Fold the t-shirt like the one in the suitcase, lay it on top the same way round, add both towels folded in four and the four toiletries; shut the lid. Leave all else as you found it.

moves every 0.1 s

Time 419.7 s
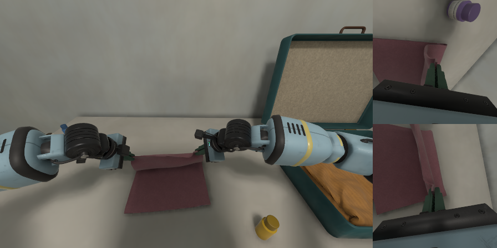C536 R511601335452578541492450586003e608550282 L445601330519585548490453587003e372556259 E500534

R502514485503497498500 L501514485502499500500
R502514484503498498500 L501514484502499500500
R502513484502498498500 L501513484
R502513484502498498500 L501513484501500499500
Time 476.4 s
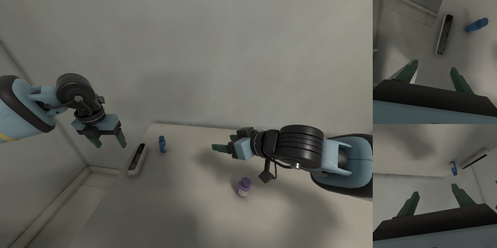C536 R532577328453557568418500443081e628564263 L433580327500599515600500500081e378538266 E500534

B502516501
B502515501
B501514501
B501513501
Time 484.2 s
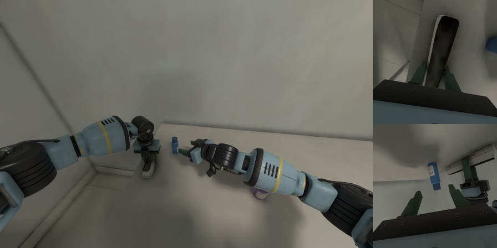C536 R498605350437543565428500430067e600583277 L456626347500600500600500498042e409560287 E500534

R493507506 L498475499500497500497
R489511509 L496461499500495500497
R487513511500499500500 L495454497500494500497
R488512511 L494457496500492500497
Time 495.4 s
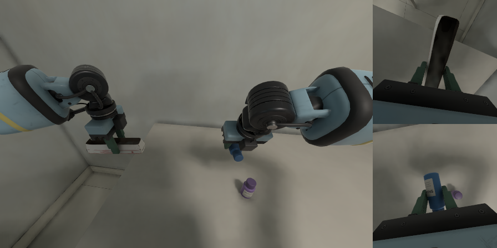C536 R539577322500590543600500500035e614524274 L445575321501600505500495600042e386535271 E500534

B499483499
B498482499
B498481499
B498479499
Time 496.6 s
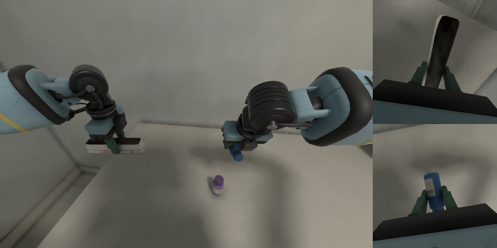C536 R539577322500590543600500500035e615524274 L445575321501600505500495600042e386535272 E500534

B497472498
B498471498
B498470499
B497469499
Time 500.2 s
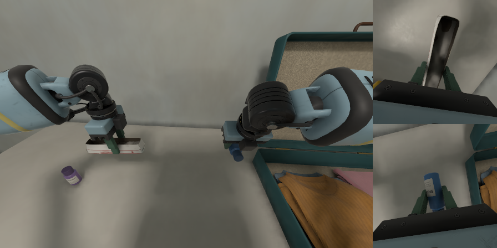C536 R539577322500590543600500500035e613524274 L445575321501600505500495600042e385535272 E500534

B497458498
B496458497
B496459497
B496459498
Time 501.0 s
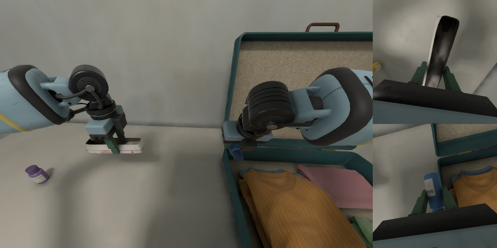C536 R539577322499590543600500500035e613524274 L445575321501600505500495600042e384535272 E500534

B497460498
B496460498
B496461497
B496462497
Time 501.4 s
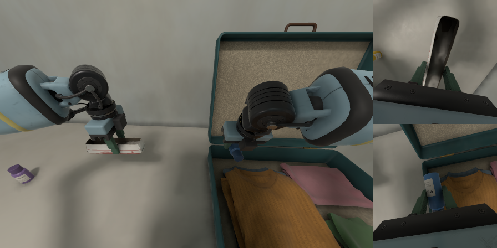C536 R539577322499590543600500500035e613524274 L445575321501600505500495600042e384535272 E500534

B497462498
B497462498
B497463498
B497464498
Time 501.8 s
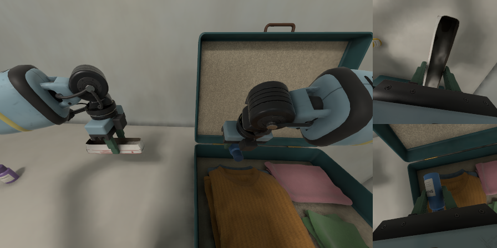C536 R539577322499590543600500500035e613524274 L445575321501600505500495600042e384535272 E500534

B497464498
B496465498
B496465498
B497466498
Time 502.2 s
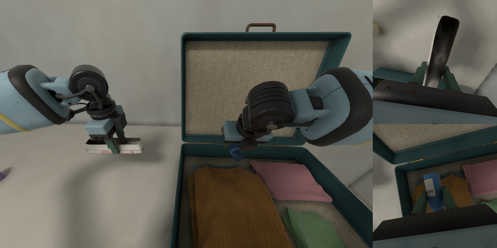C536 R539577322500590543600500500035e613524274 L445575321501600505500495600042e385535272 E500534

B497467498
B497467499
B497468499
B498469498
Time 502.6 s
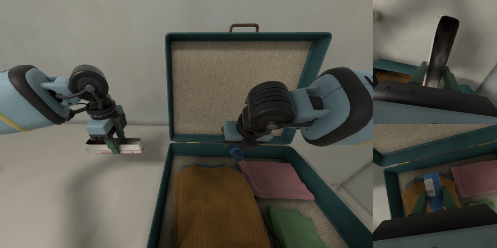C536 R539577322500590543600500500035e615524274 L445575321501600505500495600042e386535272 E500534

B498470498
B497470498
B497471499
B497472499
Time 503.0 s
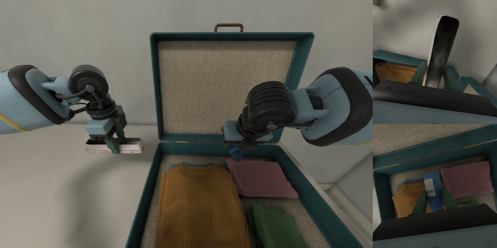C536 R539577322500590543600500500035e615524274 L445575321501600505500495600042e386535271 E500534

B498473498
B498474498
B498475499
B497475499
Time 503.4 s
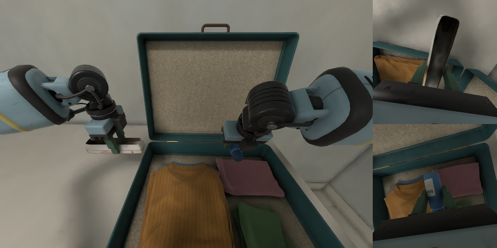C536 R539577322499590543600500500035e613524274 L445575321501600505500495600042e385535272 E500534

B498476499
B498477498
B498479499
B498480499
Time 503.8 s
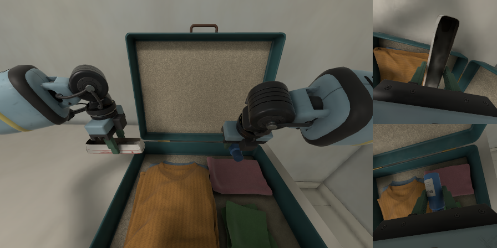C536 R539577322499590543600500500035e613524274 L445575321501600505500495600042e384535272 E500534

B498480499
B498481499
B499482499
B499483499
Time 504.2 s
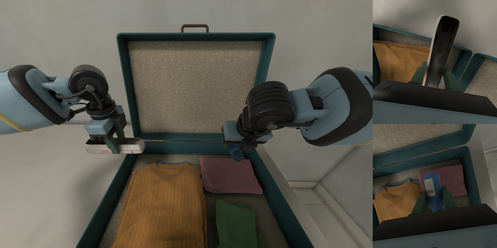C536 R539577322499590543600500500035e613524274 L445575321501600505500495600042e384535272 E500534

B499484499
B498486499
B498487499
B499488499
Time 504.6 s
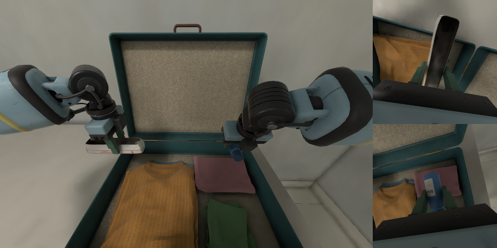C536 R539577322499590543600500500035e614524274 L445575321501600505500495600042e385535272 E500534

B499488500
B499489500
B499491499
B500492499
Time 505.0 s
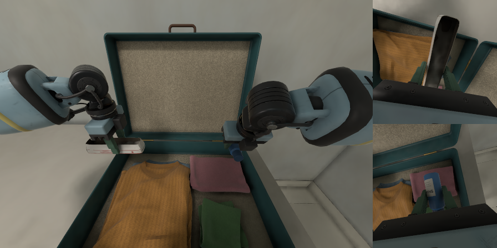C536 R539577322499590543600500500035e613524274 L445575321501600505500495600042e384535272 E500534

B500493500
B499494500
B499495500
B500496500
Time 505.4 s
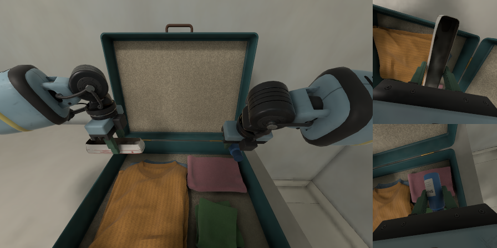C536 R539577322499590543600500500035e613524274 L445575321501600505500495600042e384535272 E500534

hold
B500499499
hold
hold
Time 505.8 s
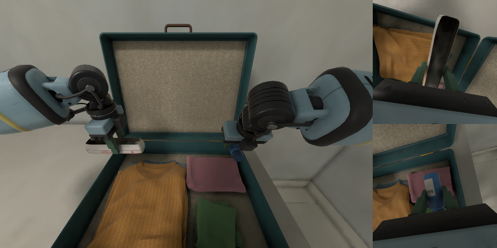C536 R539577322500590543600500500035e613524274 L445575321501600505500495600042e385535272 E500534

hold
hold
R500506501
R500514502
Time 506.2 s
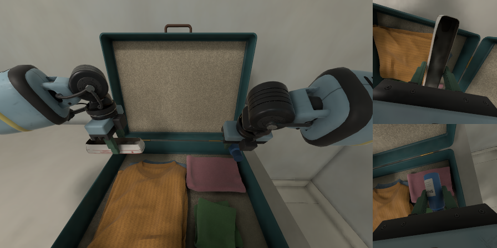C536 R539578322500590543600500500035e613524274 L445575321501600505500495600042e385535272 E500534

R500523502
R501527503
R501530504
R501531504
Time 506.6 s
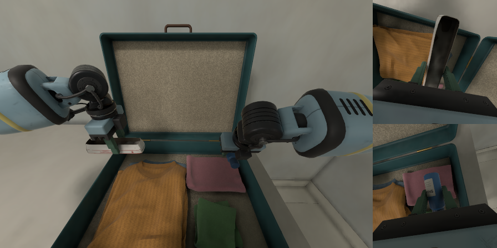C536 R539589323499590543600500501035e613530276 L445575321501600505500495600042e385535272 E500534

R500531504
R500530504e496513505
R501530504e497511504
R501530504
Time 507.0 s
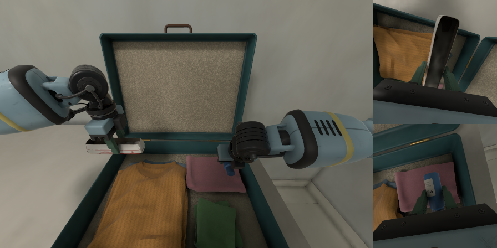C536 R540602325499590543600500500035e612536278 L445575321501600505500495600042e385535272 E500534

R501531504501500500500
R500530503
R500524502
R500516502
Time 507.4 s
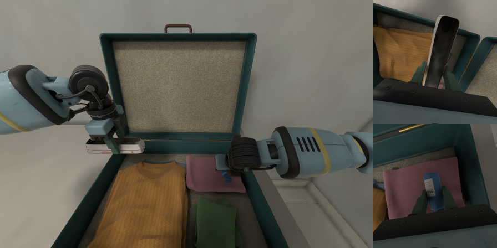C536 R540615326499590543600500500035e611543280 L445575321501600505500495600042e385535272 E500534

R500508501
hold
hold
hold
R501500500
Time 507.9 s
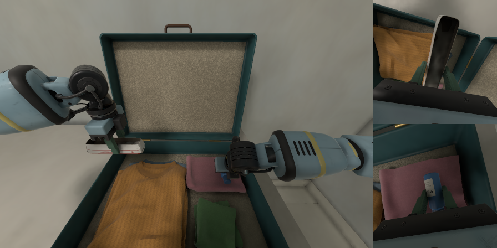C536 R540617326499590544600501501035e611544280 L445575321501600505500495600042e385535272 E500534

R501502500500500499500
R500504500
R500505500
R500505500
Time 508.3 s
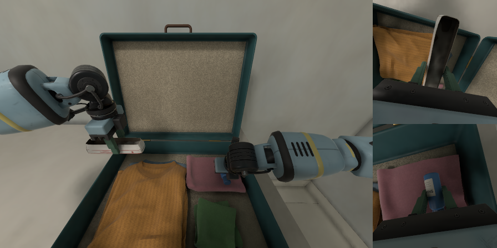C536 R540618326500590543600500501035e610545280 L445575321501600505500495600042e385535272 E500534

R500505500
R500505500
R500506500
R500506500
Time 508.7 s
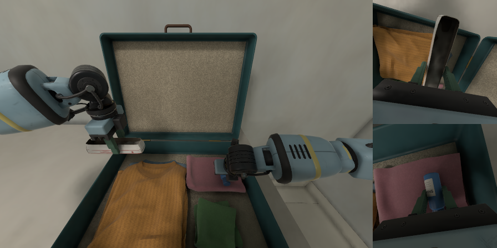C536 R540621327500590543600500501035e610546281 L445575321501600505500495600042e385535272 E500534

R500506500
R500505500
R500506500
R500506500
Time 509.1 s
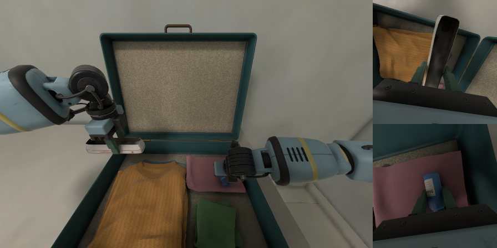C536 R540623327500590544600500501035e610548281 L445575321501600505500495600042e385535272 E500534

R500499500
hold
hold
hold
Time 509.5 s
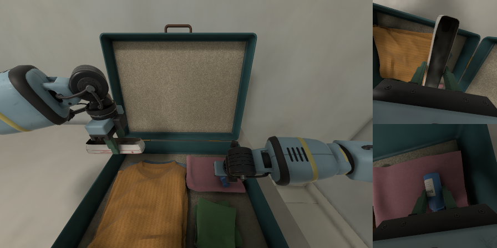C536 R540623327500590544600500501035e610548281 L445575321501600505500495600042e385535272 E500534

hold
hold
R500501500500500500515
hold
R500500500
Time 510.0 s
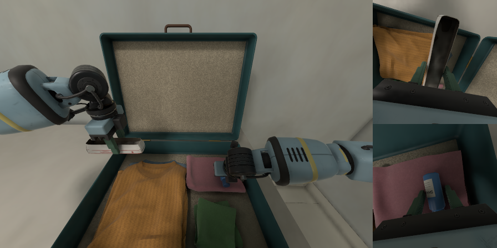C536 R540623326500590544600500501050e610548281 L445575321501600505500495600042e385535272 E500534

hold
hold
hold
hold
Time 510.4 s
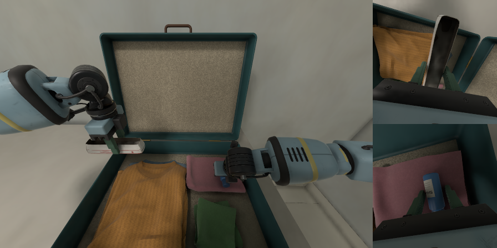C536 R540623326500590544600500501050e610548281 L445575321501600505500495600042e385535272 E500534

hold
R500495498
R501489497499499500500
R501482496
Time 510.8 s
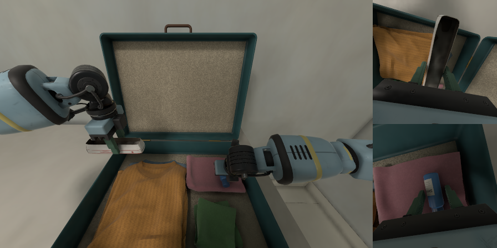C536 R540620326500590543600500501050e610547280 L445575321501600505500495600042e385535272 E500534

R501478494499500500500
R501476493498500500500
R501476494498500500503
R501481495
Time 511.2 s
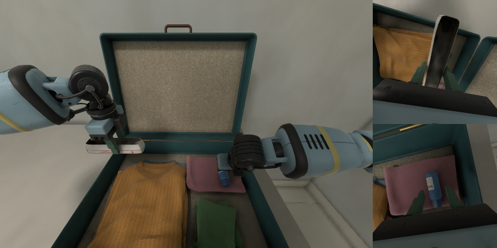C536 R540610323500591541600500501053e612541279 L445575321501600505500495600042e385535272 E500534

R500486496499500500500
R500493498
hold
hold
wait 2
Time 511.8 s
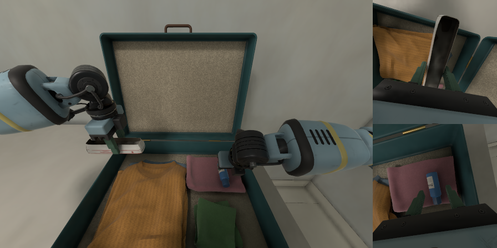C536 R540607322500591541600500501053e613540278 L445575321501600505500495600042e385535272 E500534

R506495499500503502500 L508500495
R512489497500506504500 L518501488
R520483496500510507500 L530502482499500500500
R524480495500512509503 L537503478
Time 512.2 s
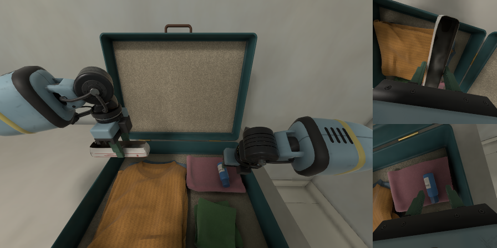C536 R545603322498591540600505493053e618539274 L452576317501600504499496600042e387535274 E500534

R526478495500513510500e526494474 L539504476499500500500
R525479495499514510500e524493474 L538505476499500500497
R524481494499514510500 L537506477499500500497
R523482494500513510500 L536508479498500500497
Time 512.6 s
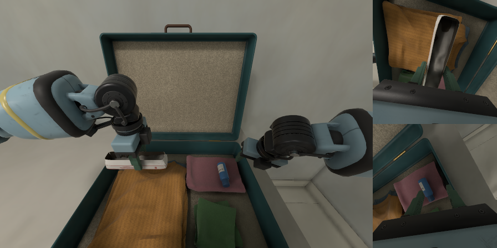C536 R556594320493591541594520473056e629537263 L468578307500600503499497600042e396534280 E500534

R523483495500513509500 L536509480e527498514
R523484496499513509503 L535508481499500500497e528498513
R521487495499513510500 L533508483e527500512
R520488496500514510500 L533510485499500500500e527500511
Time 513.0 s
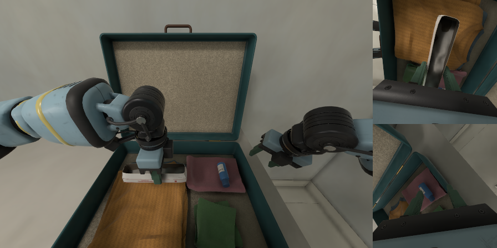C536 R566587318488590542583533455059e637538251 L483582299500600501499499600042e408534286 E500534

R519491496499514509500 L532511486
R518492496499513510504 L531510488
R518494495498513510500 L530512488
R517494495498513510500 L530513489
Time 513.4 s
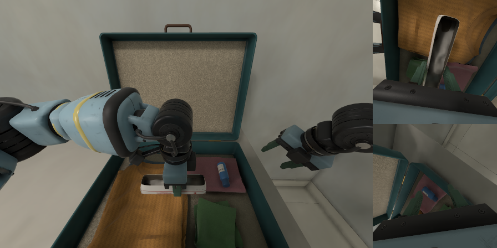C536 R574583316483589543567542439063e642540242 L497587293499600500499500600042e420535290 E500534

R516494496498513510500 L529515489
R516495496498513510503 L528517490
R516496496498513510500 L527518490
R515496496498513510500 L527519490
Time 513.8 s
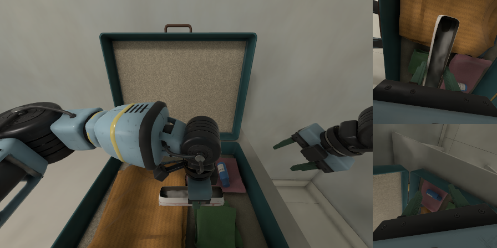C536 R581581314478587544546549426066e645542233 L509595289499600500499500600042e433538292 E500534

R514496496498512510500 L526520491
R514496497498512510503 L524521492
R513497497498513510500 L523522492499500499500
R512498497498513510500 L522522492
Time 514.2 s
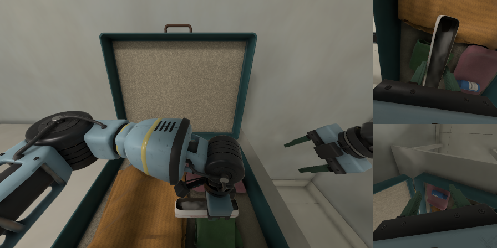C536 R587579313474585546524552418069e647544226 L520604286500600500499500600042e444544293 E500534

R509499497498510508500 L517518494
R506499498499507506500 L513513496
R503499499499504503500 L506507498
hold
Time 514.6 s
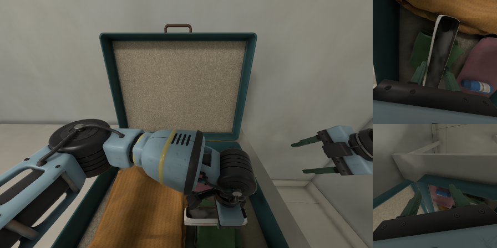C536 R590579312471584547509551415069e647545222 L526610284500600500499500600042e449548292 E500534

R500500500500500500500
hold
hold
L500501500
L500503500
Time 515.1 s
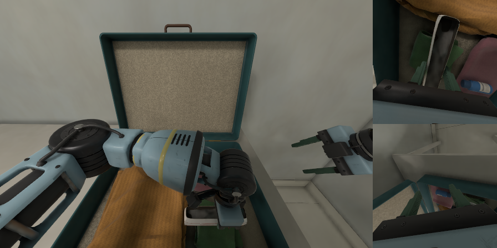C536 R590579312471583547509551415069e647545222 L526610284500600500499500600042e449548292 E500534

L500505500
L500505500
L500505500
L500505500
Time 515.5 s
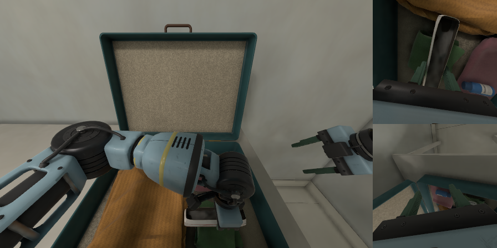C536 R590579312471584547509551415069e647545222 L526612284500600500499500600042e449549292 E500534

L500505500
L500505500
L500506500
L500506500
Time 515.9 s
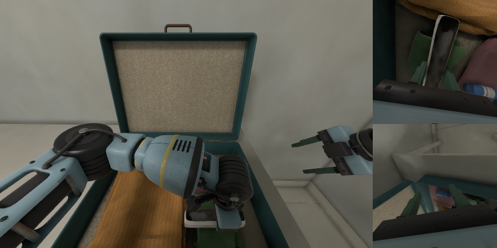C536 R590579312471584547509551415069e647545222 L526615284500600500499500600042e450551292 E500534

L500505500
L500505500
L500505500
L500506500501500500500
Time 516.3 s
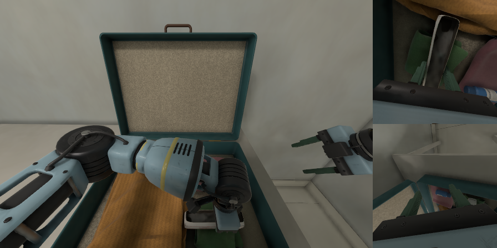C536 R590579312471584547509551415069e647545222 L526617284500600500499500600042e450552292 E500534

L500506500
L500505499
L500505500
L500506500
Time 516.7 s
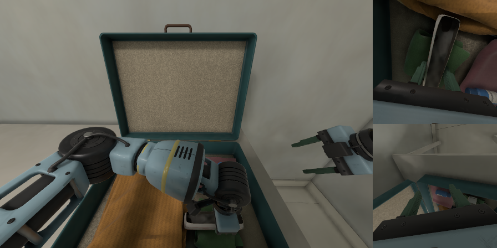C536 R590579312471584547509551415069e647545222 L526620284500600501499499600042e450553292 E500534

L500499500
hold
hold
hold
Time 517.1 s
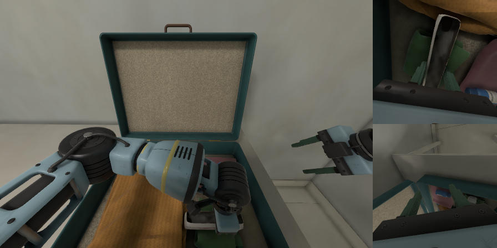C536 R590579312471584547509551415069e647545222 L526620284500600501499499600042e450553292 E500534

hold
hold
L500500500500500501521
hold
hold
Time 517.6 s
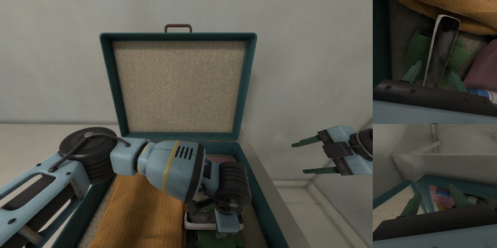C536 R590579312471584547509551415069e647545222 L526620284499600501499499600063e450553292 E500534

hold
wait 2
L500491500
L500480500
L499469501500500499500
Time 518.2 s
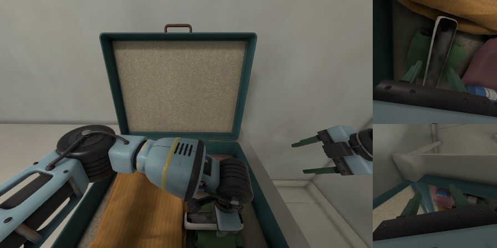C536 R590579312471584547509551415069e647545222 L526617284499600501499499600063e450551292 E500534

L498463501499500499503
L497463501
L497467501
L496473502501499498500
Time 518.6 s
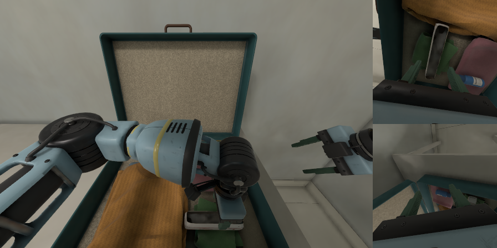C536 R590579312471583547509551415069e647545222 L525602284501600500499500600066e448543292 E500534

L495477503503497496500
L490480504504495495500
L486481505504494495500
L481482506505494495500
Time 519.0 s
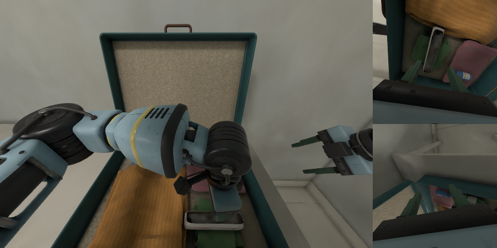C536 R590579312471583547509551415069e647545222 L521591286507600505493495600066e440538292 E500534

L477483507505494495503
L473484507504494495500
L469486508504494495500
L465487510505494495500e456492491
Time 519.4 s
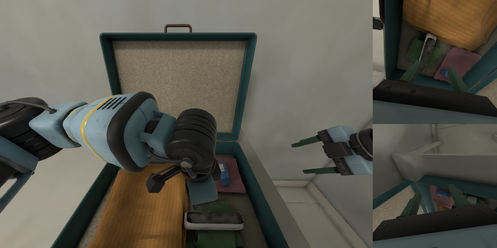C536 R590579312471583547509551415069e647545222 L511585288513598512484490598069e425535291 E500534

L461488510505494495500
L457489510504494495500
L454492511504494495500
L451493513505494495500
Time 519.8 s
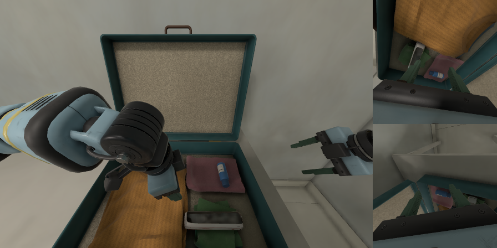C536 R590580312471584547509551415069e647545222 L494581293520596521475484595069e403535284 E500534

L451495512504494495500
L458497510503495496500
L469498507503497497500
L484500504
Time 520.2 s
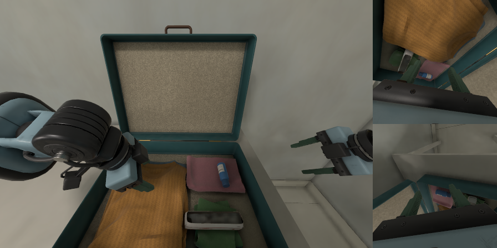C536 R590580312471583547509551415069e648545222 L473579298525592529466480592069e384539272 E500534

L495500502500499500500
hold
L501500500
hold
